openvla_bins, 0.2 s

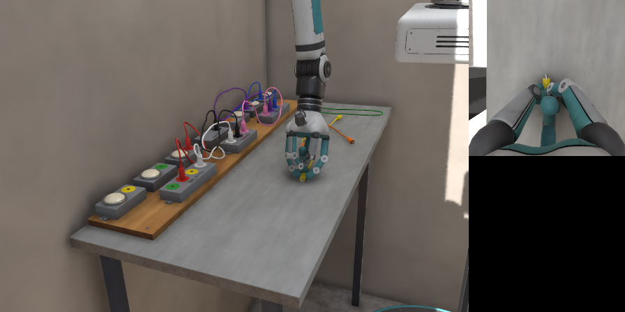R 166 41 1070, -9 100 -2, -28 0 96, 21, tips 0 21 114, -5 4 131, 7 9 146, 15 -17 85, -11 -4 146. Base. Camera 473, -5 -92 -38

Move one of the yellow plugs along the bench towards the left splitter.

128 128 128 128 128 128 34 128 128 128 129 127 130 139 139 135 128 128 128 115 120 135 128 128 128
